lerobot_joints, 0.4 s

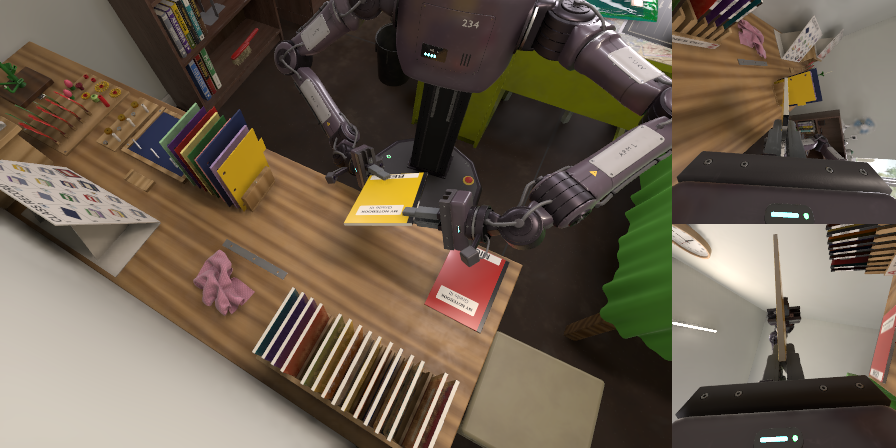R joints 19 50 -69 108 39 38 -47, 452 -41 168, 47 71 52, 39 36 -85, 7. L joints 98 50 -97 88 -28 48 -43, 574 53 264, 1 -92 -39, -39 -36 85, 6. Torso joints 623. Base. Camera 929 99 950, -37 -23 -90, -40 92 -8
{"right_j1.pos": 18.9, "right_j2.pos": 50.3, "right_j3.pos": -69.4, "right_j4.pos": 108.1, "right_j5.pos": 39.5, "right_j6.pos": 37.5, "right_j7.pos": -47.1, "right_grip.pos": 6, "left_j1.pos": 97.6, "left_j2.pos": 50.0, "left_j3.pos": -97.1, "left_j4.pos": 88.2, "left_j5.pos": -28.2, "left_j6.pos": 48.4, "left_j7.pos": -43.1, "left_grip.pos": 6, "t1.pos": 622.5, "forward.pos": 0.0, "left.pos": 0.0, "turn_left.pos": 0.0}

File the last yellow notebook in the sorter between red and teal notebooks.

{"right_j1.pos": 18.5, "right_j2.pos": 50.0, "right_j3.pos": -69.3, "right_j4.pos": 108.1, "right_j5.pos": 40.1, "right_j6.pos": 37.4, "right_j7.pos": -47.2, "right_grip.pos": 18, "left_j1.pos": 97.8, "left_j2.pos": 49.9, "left_j3.pos": -97.2, "left_j4.pos": 88.1, "left_j5.pos": -28.4, "left_j6.pos": 48.6, "left_j7.pos": -43.2, "left_grip.pos": 0, "t1.pos": 622.6, "forward.pos": 0.0, "left.pos": 0.1, "turn_left.pos": 0.0}
